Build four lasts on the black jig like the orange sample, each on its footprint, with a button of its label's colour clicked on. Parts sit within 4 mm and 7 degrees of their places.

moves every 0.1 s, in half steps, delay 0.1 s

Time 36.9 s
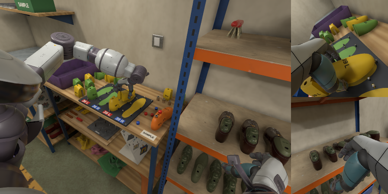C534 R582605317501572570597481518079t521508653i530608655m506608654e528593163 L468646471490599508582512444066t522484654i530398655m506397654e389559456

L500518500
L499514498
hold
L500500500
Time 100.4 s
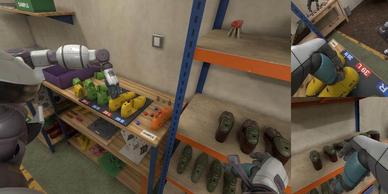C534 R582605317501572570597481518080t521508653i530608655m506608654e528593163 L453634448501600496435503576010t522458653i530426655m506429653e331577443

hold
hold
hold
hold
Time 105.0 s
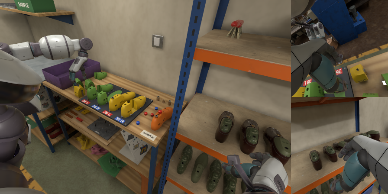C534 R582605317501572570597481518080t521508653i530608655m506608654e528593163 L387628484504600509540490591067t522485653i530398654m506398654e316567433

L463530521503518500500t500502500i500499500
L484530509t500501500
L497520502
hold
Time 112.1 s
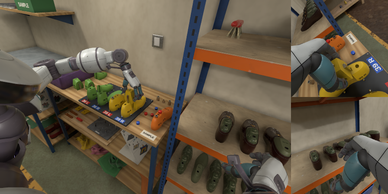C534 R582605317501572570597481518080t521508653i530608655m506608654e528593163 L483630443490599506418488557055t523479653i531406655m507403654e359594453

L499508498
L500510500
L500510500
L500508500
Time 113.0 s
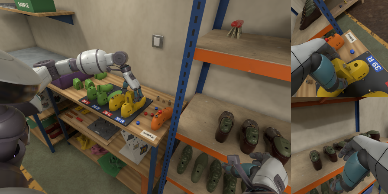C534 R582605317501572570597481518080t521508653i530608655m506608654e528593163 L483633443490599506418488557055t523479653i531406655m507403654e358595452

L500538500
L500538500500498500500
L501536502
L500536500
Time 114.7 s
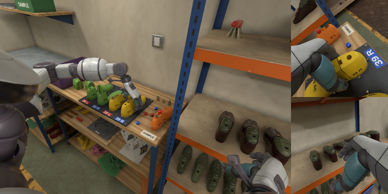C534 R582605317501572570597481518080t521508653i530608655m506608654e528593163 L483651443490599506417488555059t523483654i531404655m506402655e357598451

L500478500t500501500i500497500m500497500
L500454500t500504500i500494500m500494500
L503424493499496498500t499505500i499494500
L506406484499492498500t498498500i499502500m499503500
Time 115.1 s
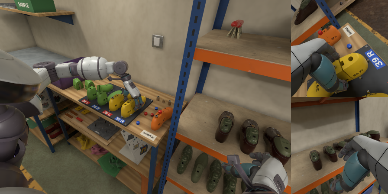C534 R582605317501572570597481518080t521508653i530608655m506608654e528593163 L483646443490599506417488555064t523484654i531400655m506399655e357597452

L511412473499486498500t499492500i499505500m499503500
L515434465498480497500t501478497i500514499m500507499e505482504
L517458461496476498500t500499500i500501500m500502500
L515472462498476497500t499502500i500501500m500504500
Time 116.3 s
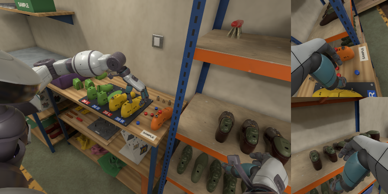C534 R582605317501572570597481518080t521508653i530608655m506608654e528593163 L492627422497600500401497516037t522470653i530414654m506412654e359594453

L515552465499480496500t499506502i500497502m500502501
L512568475500484497500t499502501i500498501e503518498
L506568484500490497500t502482496i500511497m500505499
L504548495t500502501i500499501m500501501
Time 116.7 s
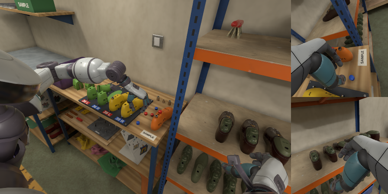C534 R582605317501572570597481518080t521508653i530608655m506608654e528593163 L495636415499600500400499502027t522465652i530419654m506416654e362598453

L499526498m500500501
L500508500i500493502
hold
L500500500
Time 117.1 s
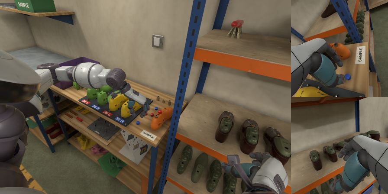C534 R582605317501572570597481518080t521508653i530608655m506608654e528592163 L495643414500600500400500500029t521466653i530418655m506417655e361599452

L500504500
L500522500
L499542498t500499500i500501500m500501500
L499562498
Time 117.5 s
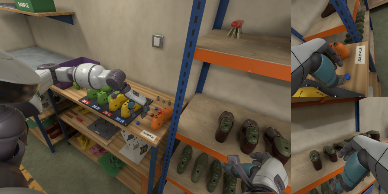C534 R582605317501572570597481518080t521508653i530608655m506608654e528592163 L495645414500600500400500500029t521467653i530417655m506417655e361600452

L500566500
L500552500t500499500i500501500m500501500
L500530500
L500512500
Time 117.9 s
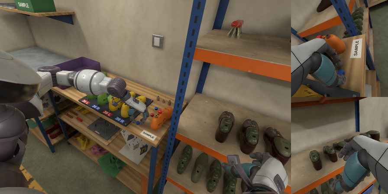C534 R582605317501572570597481518080t521508653i530608655m506608654e528592163 L495657414500600500400500500026t522466653i530419655m506419655e360604451

hold
hold
Lt500499500i500503500m500502500
Lt500495500i500506500m500505500
Li500506500m500505500
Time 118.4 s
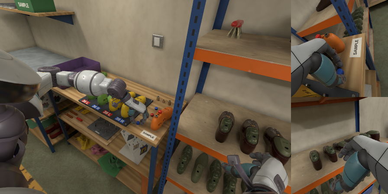C534 R582605317501572570597481518080t521508653i530608655m506608654e528592163 L495658414500600500400500500024t522465653i530421655m506420655e360604451

Lt500495500i500506500m500505500
Lt500496500i500506500m500505500
Lt500501500i500501500m500505500
Lt500498499i500503499m500501499
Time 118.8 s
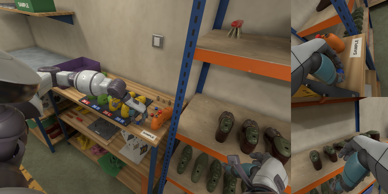C534 R582605317501572570597481518080t521508653i530608655m506608654e528592163 L495658414500600500400500500015t521462654i530426656m506427655e360604451

Lt500492498i500506498m500501499
Lt501488497i500507498m500501499
Lm500502499
Lm500503499
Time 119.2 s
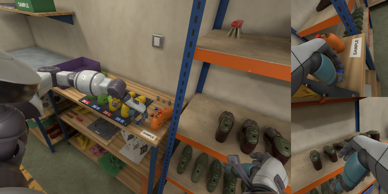C534 R582605317501572570597481518080t521508653i530608655m506608654e528592163 L495658414500600500400500500013t521460653i530428655m506426655e360604451

Li499507498
hold
hold
L500480500
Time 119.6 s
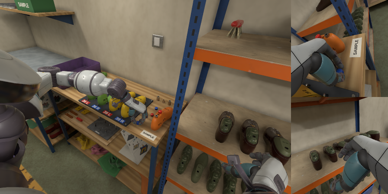C534 R582605317501572570597481518080t521508653i530608655m506608654e528592163 L495658414500600500400500500012t521460653i530428655m505427655e360604451

L500456500t501490497
L498424501t501489497i500508497
L496402505500496500500m501504498e506466508
L489390520500488500500t501488497e496456508
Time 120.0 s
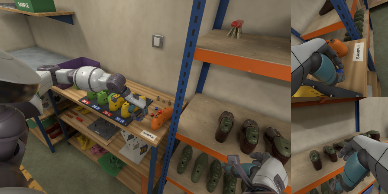C534 R582605317501572570597481518080t521508653i530608655m506608654e528592163 L495647414500600500400500500012t521460653i530428655m505427655e360602451

L480394541500480500500i499508497
L464420571500466500500
L452454595498454501500
L449482599498452501500
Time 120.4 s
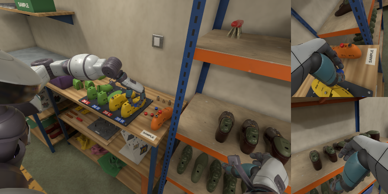C534 R582605317501572570597481518080t521508653i530608655m506608654e528593163 L490628425500600500402500481012t521460653i530428655m506427654e356593452

L456498587501458502500
L471512559503470500500
L485522535503484500500
L495518513501494502500
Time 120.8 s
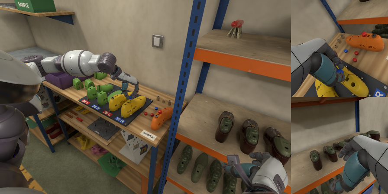C534 R582605317501572570597481518080t521508653i530608655m506608654e528593163 L482628440500600500410500457012t521460653i530428655m506427654e345587449

hold
hold
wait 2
L500502500
L502506499
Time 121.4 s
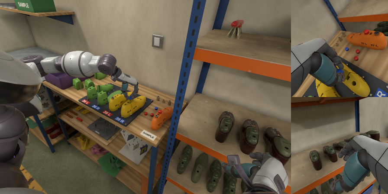C534 R582605317501572570597481518080t521508653i530608655m506608654e528593163 L482630441499600500410499455012t521460653i530428655m506427654e345587449

L500510497
L499512498
L500510500
L500510500
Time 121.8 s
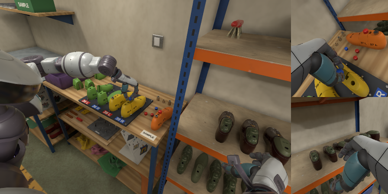C534 R582605317501572570597481518080t521508653i530608655m506608654e528593163 L482632441499600500410499455012t521460653i530428655m506427654e344588449

L500510500t502487497
L500508500
hold
hold
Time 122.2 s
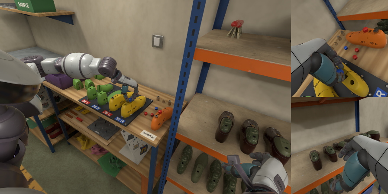C534 R582605317501572570597481518080t521508653i530608655m506608654e528593163 L482634441499600500410499455012t521460653i530428655m506427654e344588449

hold
L500500500t501494498i500504499m500502499
Lt500501500i500501500m500501500
Li500499500m500499500
hold
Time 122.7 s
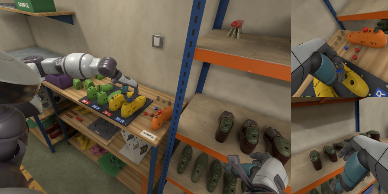C534 R582605317501572570597481518080t521508653i530608655m506608654e528593163 L482634441499600500410499455014t522461654i530427655m506427654e344588449

Lt500501500i500499500m500499500
L500498500i500499500m500498500
Lt500505500i500495500m500495500
L500496500t500505500i500492500m500493500
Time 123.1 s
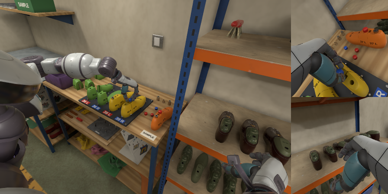C534 R582605317501572570597481518080t521508653i530608655m506608654e528593163 L482633441499600500410499455017t521462654i530426655m506425654e344588449

L500488500t500503500m500495500
L499478498t500495500i500504500m500503500
L499480498t500492500
L500488500t500492500i500507500m500505500
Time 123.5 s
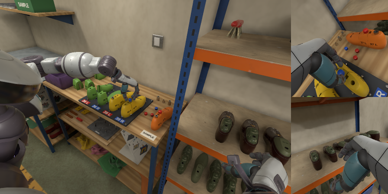C534 R582605317501572570597481518080t521508653i530608655m506608654e528593163 L482630440499600500410499456022t521464654i530422655m506421655e344588449

L498498501t500493500i500507500m500505500
Lt500494500i500507500m500505500
L500504500t500494499i500507499m500505500
L500504500t500494499i500506499m500505500
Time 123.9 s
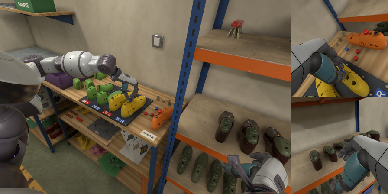C534 R582605317501572570597481518080t521508653i530608655m506608654e528593163 L481630441499600500410499455007t521456654i530430655m506427655e344587449

L500504500t500495500m500505500
L500504500t500496500m500505500
L500512500t500497499i499503499m500502499
L500522500t501486495i499510497m500505498
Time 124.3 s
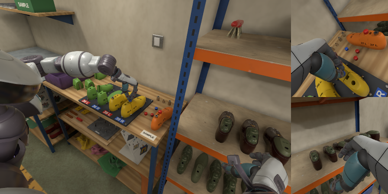C534 R582605317501572570597481518080t521508653i530608655m506608654e528593163 L481630441499600500410499455000t521450654i530434655m506433655e344588449

L500528500t502483494i499512496m500505498
L499534498t502483494i499514495
L499534498t501488496i500510496m501503499
L499534498t501493498i500507498m501502500
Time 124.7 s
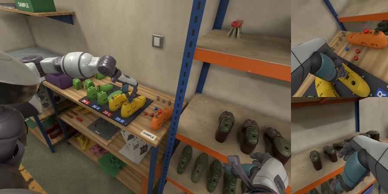C534 R582605316501572570597481518080t521508653i530608655m506608654e528593163 L482631441500600501410501455000t521449653i530435655m505434653e344588449

Lt501495498i500506498m500501500
hold
L500530497
L502512499
L503492500t501495499m501501501e501494502
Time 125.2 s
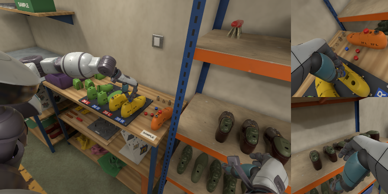C534 R582605316501572570597481518080t521508653i530608655m506608654e528593163 L482631441500600501411500455000t521449653i530435655m505434653e344588449

L510478500497496500500t501497500i499503499m501499501e511494505
L518470497499492498500t501500500i499499499
L538480491500482500500t500505500i500493500m500494501
L560492488500472500500t500501500i500498500m500499501
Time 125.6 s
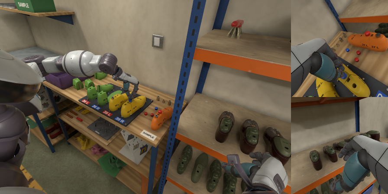C534 R582605317501572569597481518080t521508653i530608655m506608654e528593163 L483628441499600500412499453000t521450653i530435655m506434654e347588450

L576502486500468500500t500504500i500496500m500497500
L578502487500466500500t500502500
L576502486503466500500t500505500i500495500m500495500
L576502486503466500500t501501500i500498500m500498500
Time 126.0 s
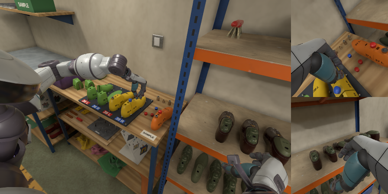C534 R582605317501572569597481518080t521508653i530608655m506608654e528593163 L497627438499600499423499436003t521454653i530430655m506430654e367597454

L577512485503466500500t501504500i500496500m500496500e620532501
L576524486500466500500t500502500i500499500m500499500
L565550489500470500500t500505500i500496500m500496500
L550570492503476500500t500507500i500493500m500493500
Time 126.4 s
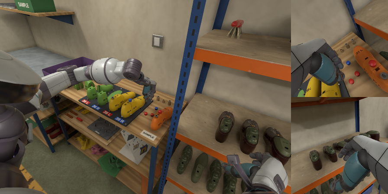C534 R582605317501572569597481518080t521508653i530608655m506608654e528593163 L512629435499600499441499420011t521458653i530426655m506426654e391604454

L528568495503486500500t500508500i500492500m500492500
L510550498i500494500
L502524499
L499510498
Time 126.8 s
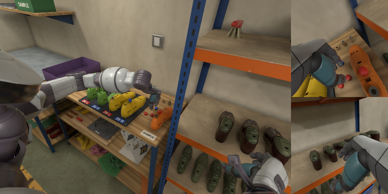C534 R582605317501572569597481518080t521508653i530608655m506608654e528593163 L519642434499600500450499413027t521466653i530418655m506418654e400611452

hold
L500502500
hold
hold
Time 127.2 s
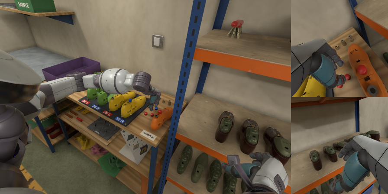C534 R582605317501572570597481518080t521508653i530608655m506608654e528593163 L519643434499600500450500413028t521466653i530417655m506418654e399612452

L500520500e496500501
L500544500i500501500
L500564500
L500566500t500499500i500502500m500501500
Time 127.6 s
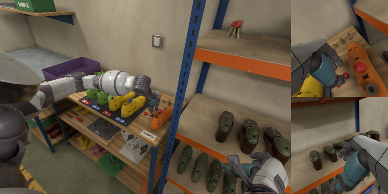C534 R582605317501572570597481518080t521508653i530608655m506608654e528593163 L519649434499600500450500413028t521466653i530418655m506418654e398612451

L500552500t500497500
L500530500t500499500
L500512500
hold
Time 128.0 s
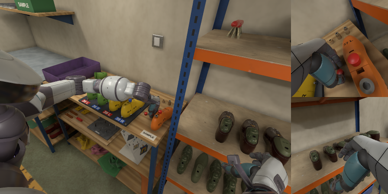C534 R582605317501572570597481518080t521508653i530608655m506608654e528593163 L519658434499600500450500413025t521465653i530419655m506419654e397617450

hold
Lt500499500i500502500m500501500
Lt500496500i500505500m500504500
Lt500495500i500505500m500504500
Lt500496500i500505500m500505500
